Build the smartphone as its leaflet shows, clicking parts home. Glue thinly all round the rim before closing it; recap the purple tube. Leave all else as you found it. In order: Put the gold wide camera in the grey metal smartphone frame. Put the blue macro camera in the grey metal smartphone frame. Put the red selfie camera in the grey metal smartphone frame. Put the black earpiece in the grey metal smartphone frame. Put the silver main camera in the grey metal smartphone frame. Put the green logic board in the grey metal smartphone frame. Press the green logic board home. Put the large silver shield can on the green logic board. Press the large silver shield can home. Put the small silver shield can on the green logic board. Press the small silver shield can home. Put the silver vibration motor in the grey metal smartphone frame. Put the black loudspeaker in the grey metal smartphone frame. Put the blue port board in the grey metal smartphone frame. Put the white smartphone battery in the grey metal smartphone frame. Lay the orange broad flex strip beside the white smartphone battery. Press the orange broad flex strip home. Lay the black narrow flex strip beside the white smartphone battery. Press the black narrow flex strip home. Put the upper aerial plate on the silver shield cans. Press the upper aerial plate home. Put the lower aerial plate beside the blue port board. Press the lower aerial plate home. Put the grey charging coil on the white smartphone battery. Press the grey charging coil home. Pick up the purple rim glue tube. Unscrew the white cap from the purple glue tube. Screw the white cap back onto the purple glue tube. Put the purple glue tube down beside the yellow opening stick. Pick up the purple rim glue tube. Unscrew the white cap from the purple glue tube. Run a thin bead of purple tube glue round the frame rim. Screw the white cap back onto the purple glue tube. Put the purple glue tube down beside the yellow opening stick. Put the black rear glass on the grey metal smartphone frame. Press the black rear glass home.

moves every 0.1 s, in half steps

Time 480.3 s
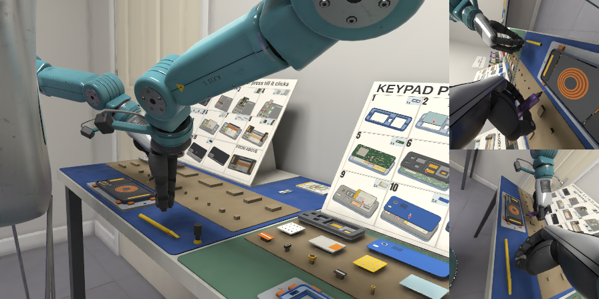C512 R477555394500600500494500600001t516538624i525554625m506555625e525480320 L469554446541583539431500573008t518470607i518438608m506455563e371500477

L504506500
L508512499
L506510497
L502504498
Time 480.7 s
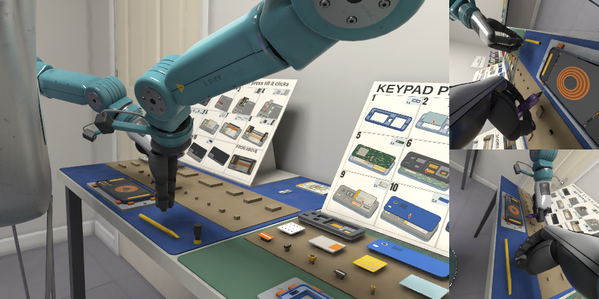C512 R477555394500600500494500600001t516538624i525554625m506555625e525480320 L470555445541583539431500573008t518470607i518438608m506455563e372501476

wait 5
L502502498
L502504496
L500506498
L498508504
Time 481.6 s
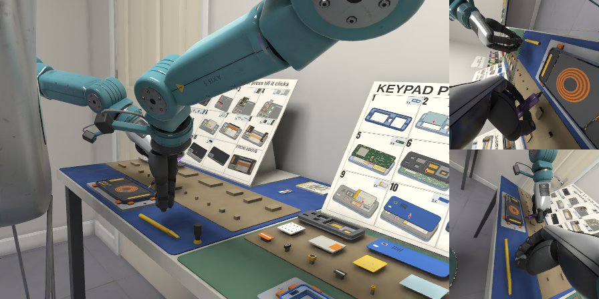C512 R477555394500600500494500600001t516538624i525554625m506555625e525480320 L470556445541583539431500573008t518470607i518438608m506455563e372502476

L495506507
Rt501505498 L493502507
L495500507
L495500507
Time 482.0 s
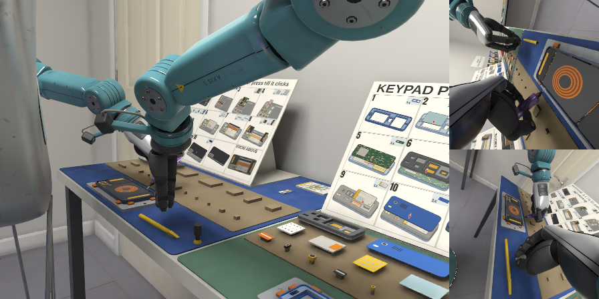C512 R477555394500600500494500600001t516539624i525555625m506555625e525480320 L469557446541583539431500573008t518470607i518438608m506455563e371501476

L495500509
L495498509
L495500509
L495500507
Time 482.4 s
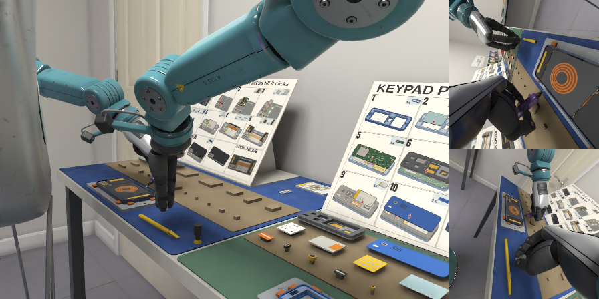C512 R477555394500600500494500600001t516539624i525555625m506555625e525480320 L468557448541583539431500573008t518470607i518438608m506455563e369500476

L495500507
L495500507
L495500507
L493500507
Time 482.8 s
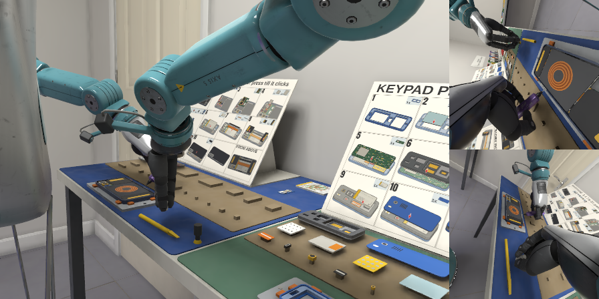C512 R477555394500600500494500600001t516539624i525555625m506555625e525480320 L467557449541583539431500573008t518470607i518438608m506455563e368499477

L493500507
L495500507
L495500507
L495500509
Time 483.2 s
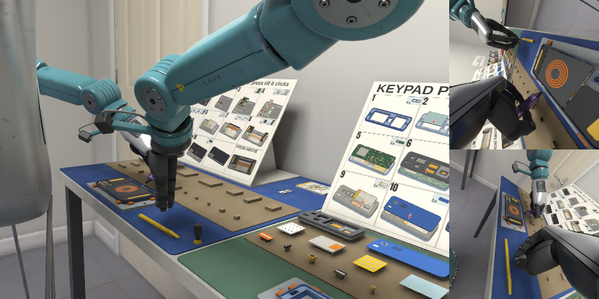C512 R477555394500600500494500600001t516539624i525555625m506555625e525480320 L466557451541583539431500573008t518470607i518438608m506455563e367498477

L495500509
L495500509
L495500507
L495500507
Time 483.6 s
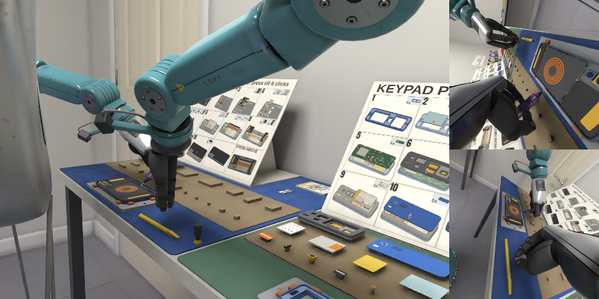C512 R477555394500600500494500600001t516539624i525555625m506555625e525480320 L464557452541583539431500573008t518470607i518438608m506455563e365497478

L495500507
L495500507
L495500507
L493500507
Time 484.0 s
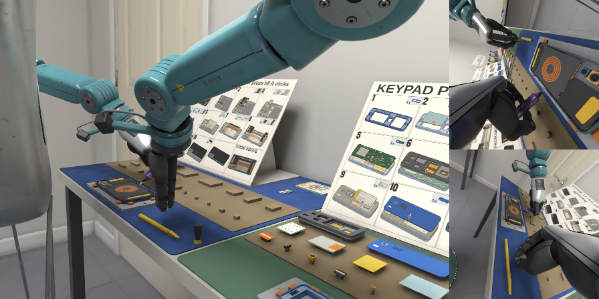C512 R477555394500600500494500600001t516539624i525555625m506555625e525480320 L463557454541582539431500573008t518470607i518438608m506455563e364496478

L493500507
L495500507
L495500507
L495500509
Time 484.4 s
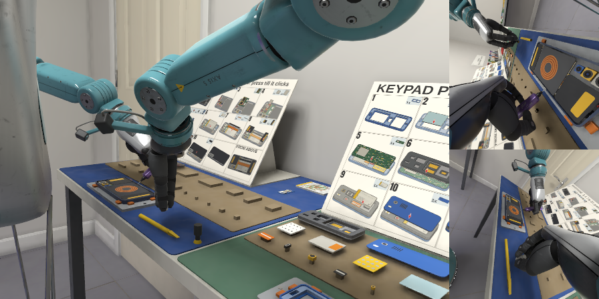C512 R477555394500600500494500600001t516539624i525555625m506555625e525480320 L462557455541583539431500573008t518470607i518438608m506455563e363494479

L495500509
L495500507
L495500507
L495500507
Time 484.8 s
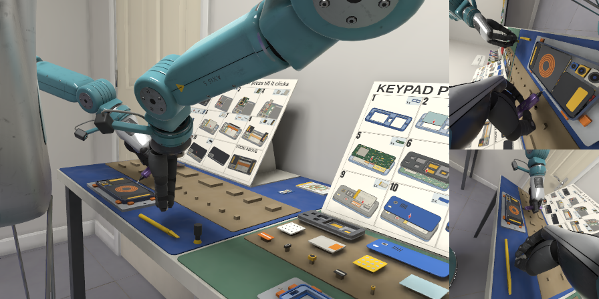C512 R477555394500600500494500600001t516539624i525555625m506555625e525480320 L461557457541583539431500573008t518470607i518438608m506455563e362493479

L495500509
L495500507
L495500507
L495500507
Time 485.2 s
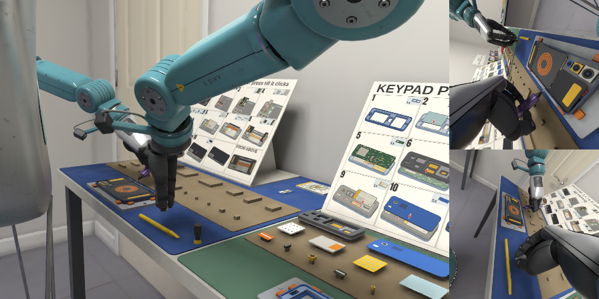C512 R477555394500600500494500600001t516539624i525555625m506555625e525480320 L460557458541583539431500573008t518469607i518438608m506455563e361492479

L495500509
L493500509
L493498507
L495498507
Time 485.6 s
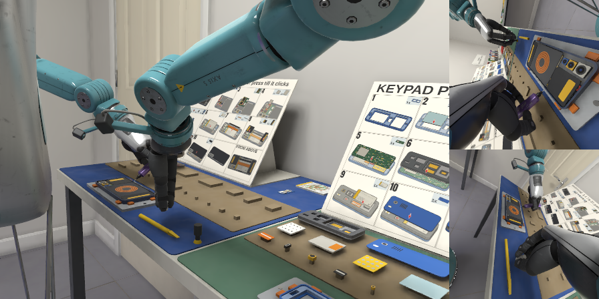C512 R477555394500600500494500600001t516539624i525555625m506555625e525480320 L458557460541583539431500573008t518470607i518438608m506455563e359491480

L495500507
L495502507
L495500507
Rt500504499 L495500507t499495498
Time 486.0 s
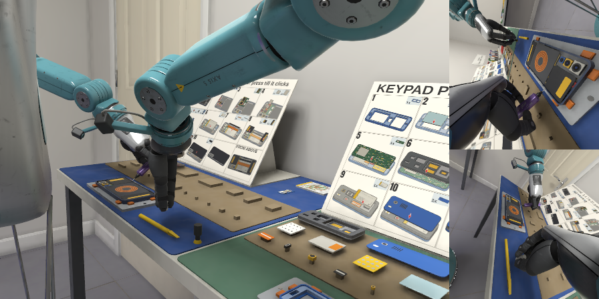C512 R477555394500600500494500600001t516539624i525555625m506555625e525480320 L457557461541582539431500573008t518470607i518438608m506455563e358490480

L495500507
L493500507
L495500507
L495500507
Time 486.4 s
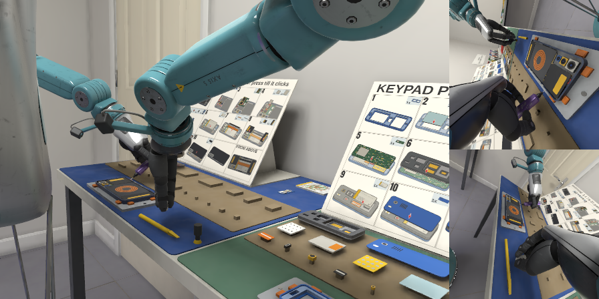C512 R477555394500600500494500600001t516538624i525555625m506555624e525480320 L456557463541583539431500573008t517469607i518438608m506455563e357488480

L495500509
L495500509
L495500507
L495500507
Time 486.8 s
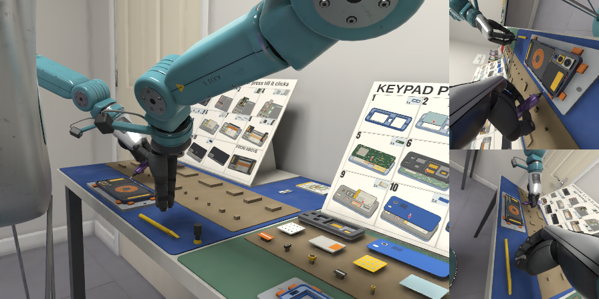C512 R477555394500600500494500600001t516538624i525554625m506555624e525480320 L455557464541583539431500573008t517469607i518438608m506455563e356487481

L495500507
L495500507
L493500507
L493500509
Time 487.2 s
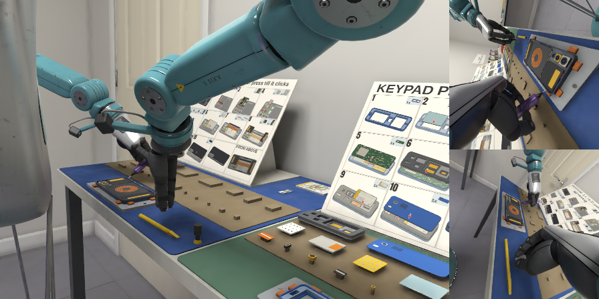C512 R477555394500600500494500600001t516538624i525554625m506555624e525480320 L454557465541583539431500573008t517469607i518438608m506455563e355486481

L495500509
L495500507
L495500507
L495498507
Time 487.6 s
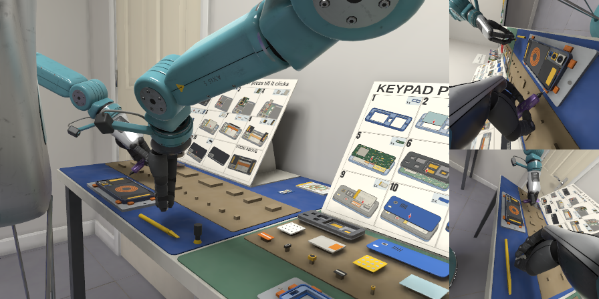C512 R477555394500600500494500600001t516538624i525554625m506555624e525480320 L452557467541583539431500573008t517469607i518438608m506455563e355485481

L495496507
L494492503
L498492500
L502492498
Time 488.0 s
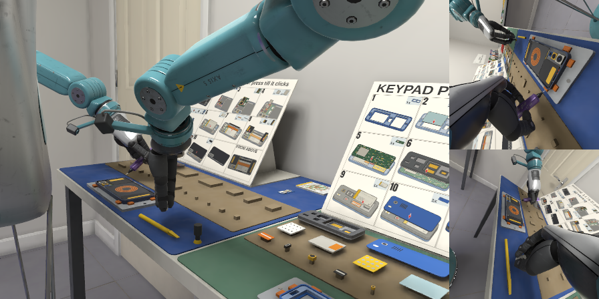C512 R477555394500600500494500600001t516538624i525555625m506555624e525480320 L451556468541583539431500573008t517469607i518438608m506455563e354483481

L504494498
hold
hold
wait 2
L502504496
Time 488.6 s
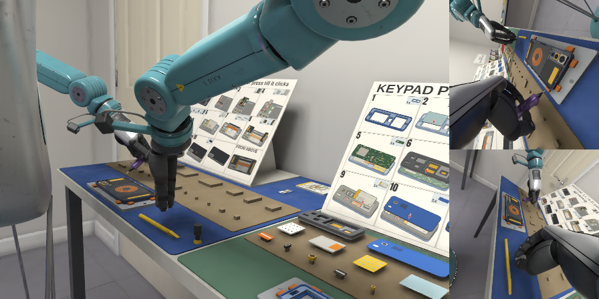C512 R477555394500600500494500600001t516538624i525554625m506555624e525480320 L452555468541583539431500573008t517469607i518438608m506455563e354483481

L503508494
L502510496
L498510502
L494506505
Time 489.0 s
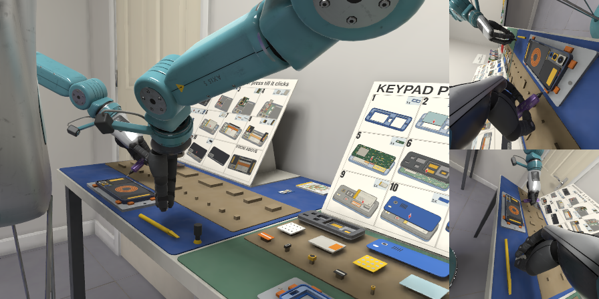C512 R477555394500600500494500600001t516538624i525554625m506555624e525480320 L452557467541583539431500573008t517469607i518438608m506455563e354485481

L492502505
L490500503
L490500501
L492500499
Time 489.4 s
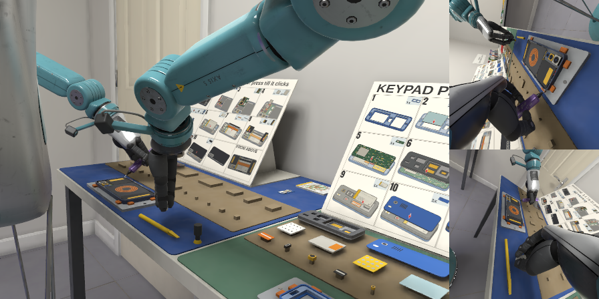C512 R477555394500600500494500600001t516538624i525554625m506555624e525480320 L450557467541583539431500573008t517469607i518438608m506455563e353484481

L494500497
L493500495
L491500495
L491500495
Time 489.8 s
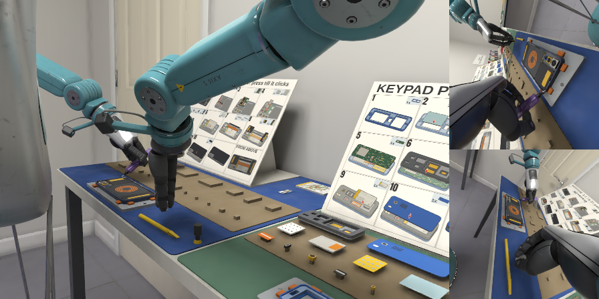C512 R477555394500600500494500600001t516538624i525555625m506555624e525480320 L449557467541583539431500573008t517469607i518438608m506455563e352483480

L493500495
L493500495
L493500495
L493500495
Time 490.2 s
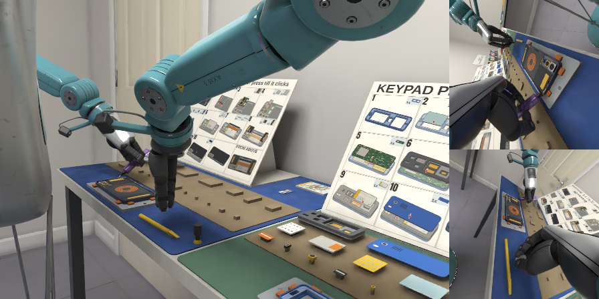C512 R477555394500600500494500600001t516538624i525554625m506555624e525480320 L447557466541583539431500573008t517469607i518438608m506455563e350483480

L493500495
Rt499505498 L491500493t501495497
L491500493
L493500495
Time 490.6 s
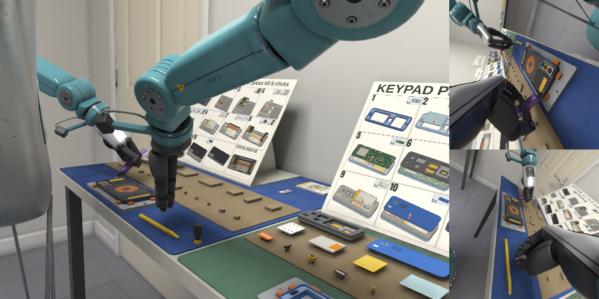C512 R477555394500600500494500600001t516538624i525554625m506555624e525480320 L446557464541583539431500573008t517469606i518438608m506455563e349483480

L493500495
L493500495
L493500495
L493500495
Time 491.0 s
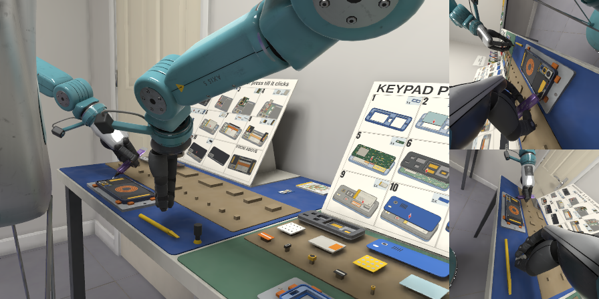C512 R477555394500600500494500600001t516538623i525554625m506555624e525480320 L445557463541583539431500573008t517469606i518438608m506455563e348483479

L491500495
L491500495
L493500495
L495500494
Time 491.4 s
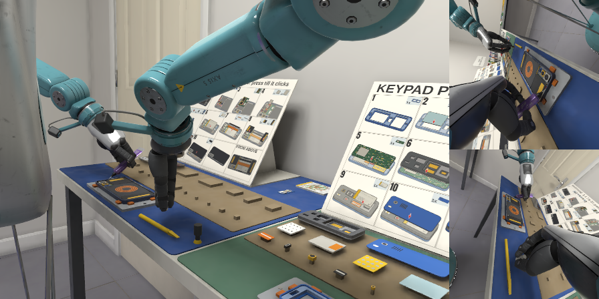C512 R477555394500600500494500600001t516538623i525554625m506555624e525480320 L443557462541583539431500573008t517469606i518438608m506455563e347483479

L493500493
L491500493
L491500495
L493500495
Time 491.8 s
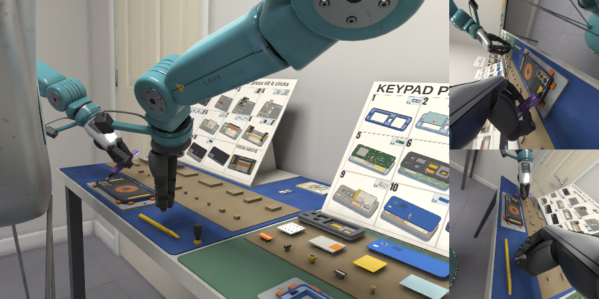C512 R477555394500600500494500600001t516538623i525554625m506555624e525480320 L441557461541583539431500573008t517469606i518438608m506455563e345483478

L493500495
L493500495
L493500495
L493500495
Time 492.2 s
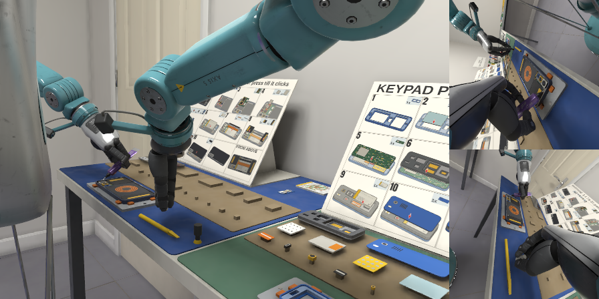C512 R477555394500600500494500600001t516538623i525554625m506555624e525480320 L440557459541583539431500573008t517469606i518438608m506455563e344482478

L493500495
L493500495
L493500493
L493500493
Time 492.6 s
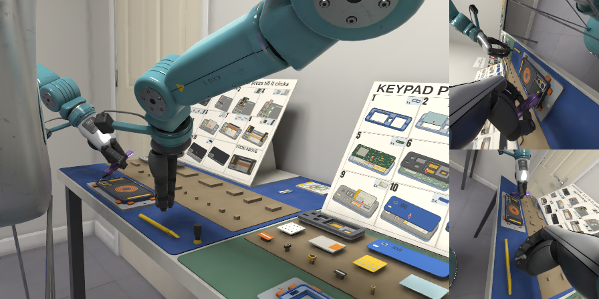C512 R477555394500600500494500600001t516538623i525554625m506555624e525480320 L439557458541582539431500573008t517469606i518438608m506455563e343482477

L493500493
L495500492
L497500492
L501500492
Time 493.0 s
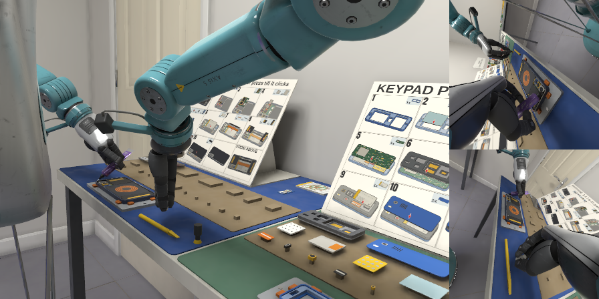C512 R477555394500600500494500600001t516538623i525554625m506555624e525480320 L438557457541583539431500573008t517469606i518438608m506455563e343482477

L503500492
L503500492
L503500492
L505500491
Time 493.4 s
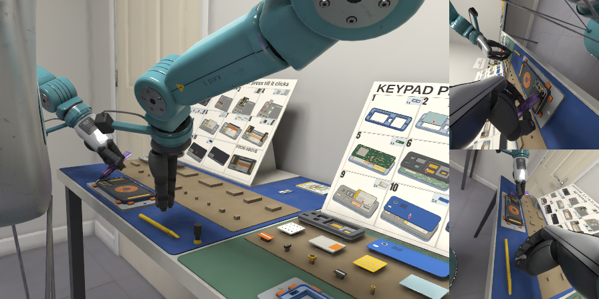C512 R477555394500600500494500600001t516538623i525554625m506555624e525480320 L438557455541583539431500573008t517469606i518438608m506455563e343484476

L505500493
L505500493
Rt500504499 L505500493
L505500491
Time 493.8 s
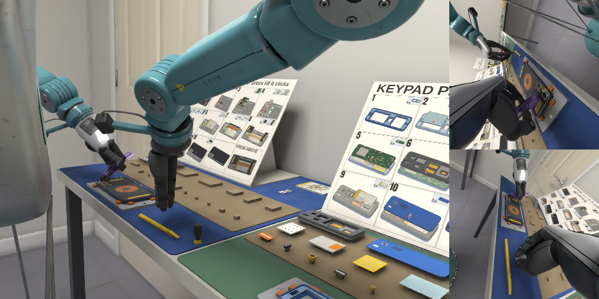C512 R477555394500600500494500600001t516538623i525554625m506555624e525480320 L440557454541583539431500573008t517469606i518438608m506455563e344485476

L505500491
L505500493
L505500493
L507500493
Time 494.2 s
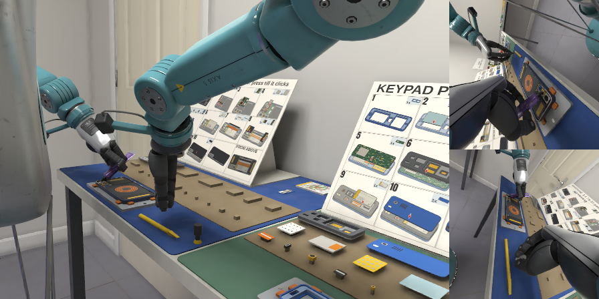C512 R477555394500600500494500600001t516538624i525554625m506555624e525480320 L441557452541583539431500573008t517469606i518438608m506455563e345487476

L507500493
L505500493
L505500491
L505500491
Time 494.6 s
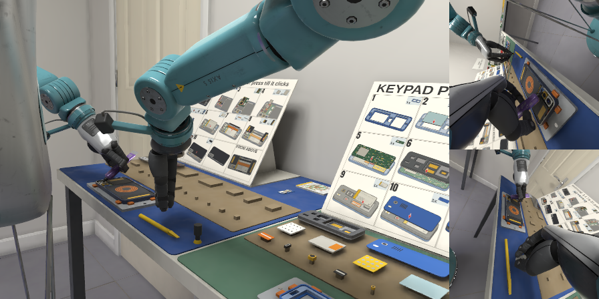C512 R477555394500600500494500600001t516538624i525554625m506555624e525480320 L442557451541583539431500573008t517469606i518438608m506455563e346488476

L505500493
L505500493
L505498493
L505496493
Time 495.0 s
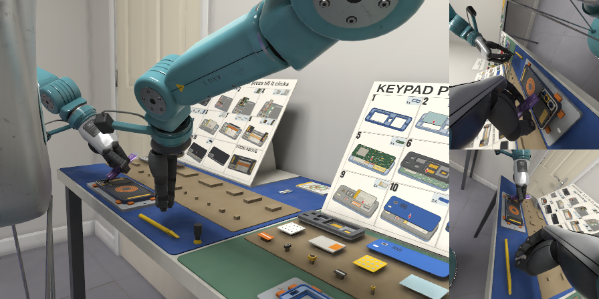C512 R477555394500600500494500600001t516538624i525554625m506555624e525480320 L443557449541583539431500573008t517469606i518438608m506455563e347490476

L504492496
L502490500
L498492502
L498496502
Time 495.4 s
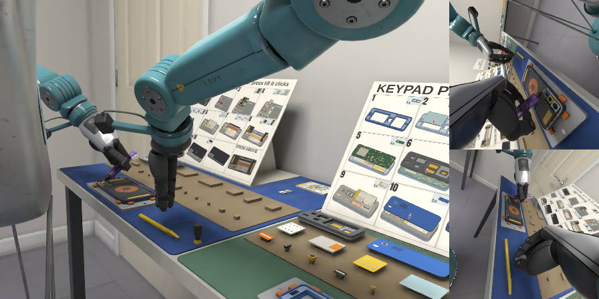C512 R477555394500600500494500600001t516538624i525554625m506555624e525480320 L443555449541582539431500573008t517469606i518438608m506455563e347489476

hold
hold
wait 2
L496504502
L494506505
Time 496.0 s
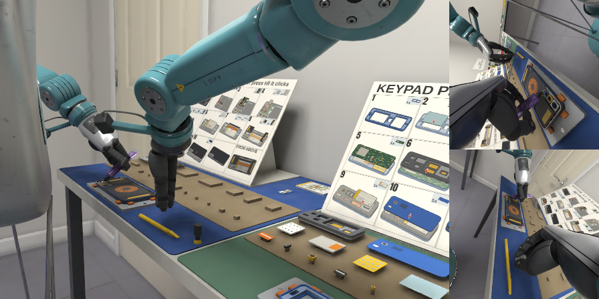C512 R477555394500600500494500600001t516538624i525554625m506555624e525480320 L443556449541583539431500573008t517469606i518438608m506455563e347489476

L498508502
L502508498
L506506495
L505502493
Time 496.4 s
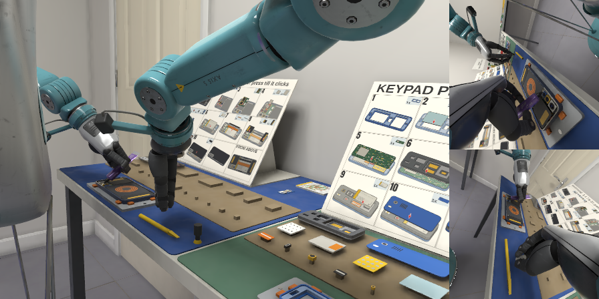C512 R477555394500600500494500600001t516538624i525554625m506555624e525480320 L443557449541583539431500573008t517469606i518438608m506455563e347490476

L505500493
L505500491
L507500493
L507500493
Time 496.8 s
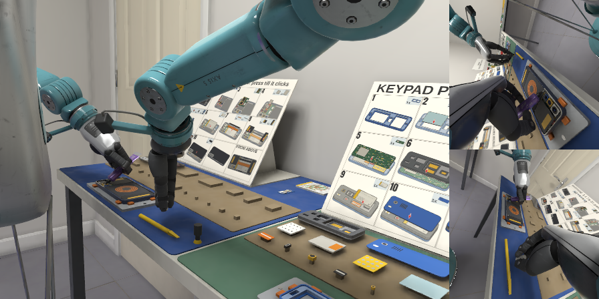C512 R477555394500600500494500600001t516538624i525554625m506555624e525480320 L445557447541583539431500573008t517469606i518438608m506455563e348492475

L505500493e510502503
L505500491
L505498491
L505500493
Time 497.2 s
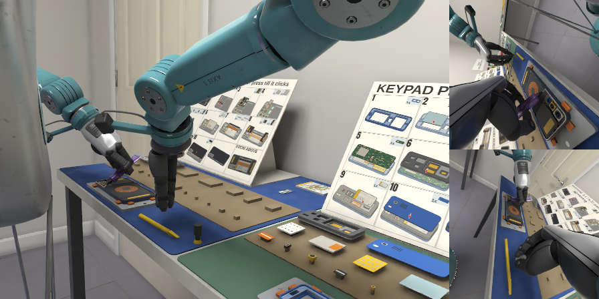C512 R477555394500600500494500600001t516538624i525554625m506555624e525480320 L446557446541583539431500573008t517469606i518438608m506455563e350492476

L505500493
L505500493
L505500493
L505500493
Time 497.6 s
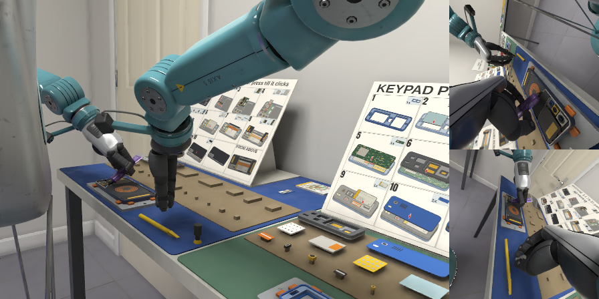C512 R477555394500600500494500600001t516538624i525554625m506555624e525480320 L447557444541583539431500573008t517469606i518438608m506455563e351494475

L505500493
L505500491
L505500491
L505500493
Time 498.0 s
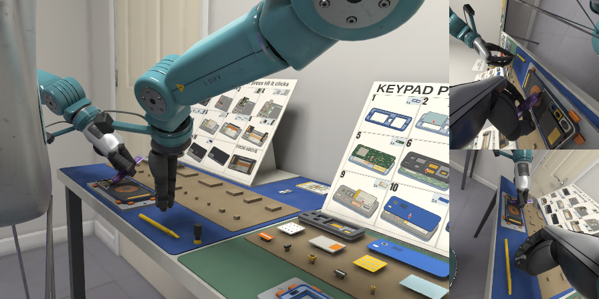C512 R477555394500600500494500600001t516538624i525554625m506555624e525480320 L448557443541583539431500573008t517469606i518438608m506455563e352495475

L505500493
L507500493
L507500493
L505500493
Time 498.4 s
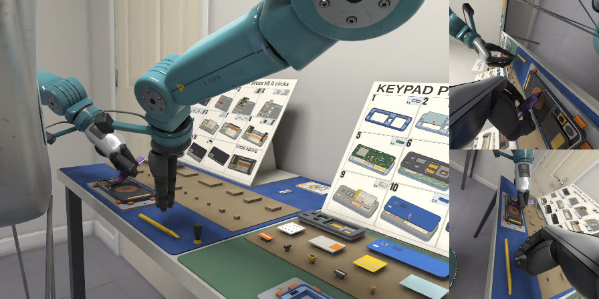C512 R477555394500600500494500600001t516538624i525554625m506555624e525480320 L450557441541583539431500573008t517469606i518438608m506455563e353497474

L505500493
L505500491
L505500493
L505500493
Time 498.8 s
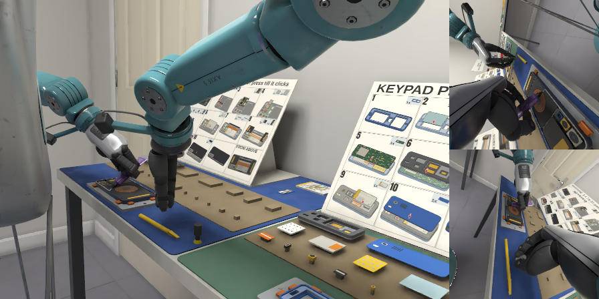C512 R477555394500600500494500600001t516538624i525554625m506555624e525480320 L451557440541583539431500573008t517469606i518438608m506455563e355498474

L505500493
L505500493
L505500491
L505500491
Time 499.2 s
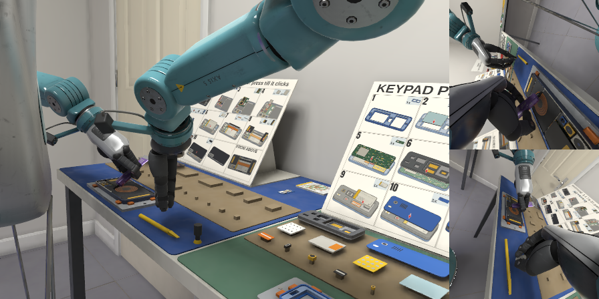C512 R477555394500600500494500600001t516538624i525554625m506555624e525480320 L452557438541582539431500573008t517469606i518438608m506455563e356500473

L505500491
L505500493
L505500493
L505500493
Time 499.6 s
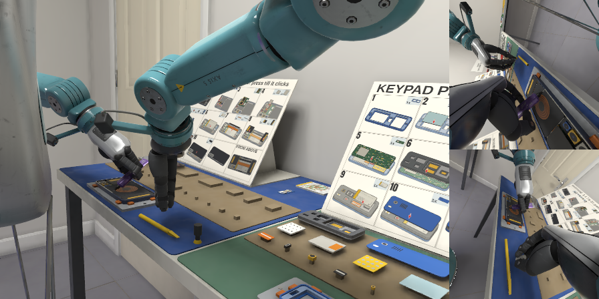C512 R477555394500600500494500600001t516538624i525554625m506555624e525480320 L453557437541583539431500573008t517469606i518438608m506455563e357501473

L507500493
L507500493
L505500493
L505500491
